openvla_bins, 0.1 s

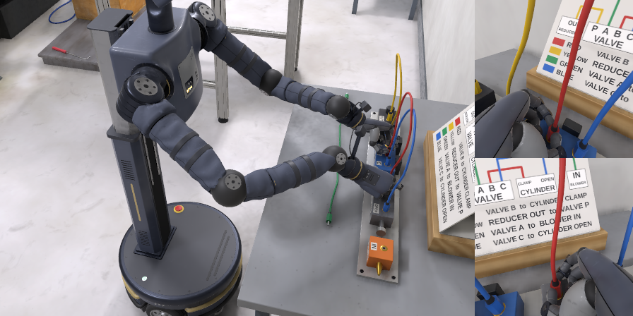R 446 72 1383, 51 20 83, 72 42 -55, 2, tips 21 36 104, 18 60 108, 6 46 62, -10 44 56, -22 42 50. L 479 -15 1470, 38 93 3, -86 36 -35, 3, tips 19 -33 106, 18 -59 108, 6 -45 62, -10 -42 56, -22 -41 51. Base. Camera 1057, -1 -74 -68

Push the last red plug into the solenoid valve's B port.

124 128 122 127 128 127 0 129 122 131 126 135 133 128 128 128 128 128 128 128 128 128 125 122 129 128 128 128 0 128 135 132 126 120 133 128 128 128 128 128 128 128 128 128 128 128 128
